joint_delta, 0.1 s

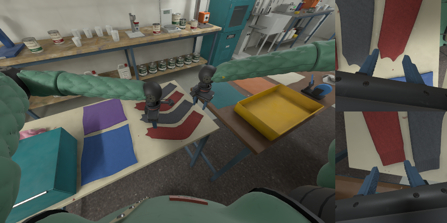R joints 108 53 -123 124 -91 69 -68, 621 -243 111, 0 0 -100, 70 72 0, 53. L joints 86 35 -99 130 80 -83 -2, 525 25 103, 0 0 -100, -99 13 0, 51. Torso joints 682. Base. Head -5 48. Camera 135 -8 621, 66 -6 -75, -9 -100 0

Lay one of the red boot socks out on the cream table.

R496499499499496497501500 L497500498499496501500500 B500500500
